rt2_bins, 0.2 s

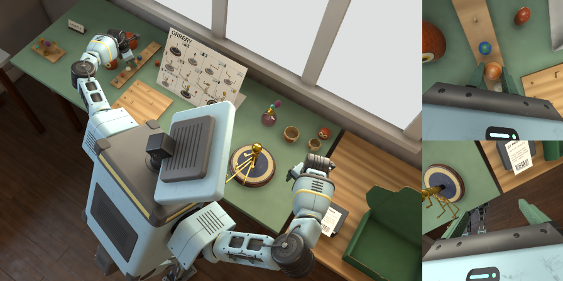R 447 -339 301, -1 0 -100, 0 -100 0, 110. L 419 724 40, 22 -7 -97, -29 -96 0, 36. Base. Camera -150 -503 1635, 32 35 -88, 76 -65 2

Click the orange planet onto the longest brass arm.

0 128 128 128 128 128 128 0 128 128 137 128 128 128 195 128 128 128
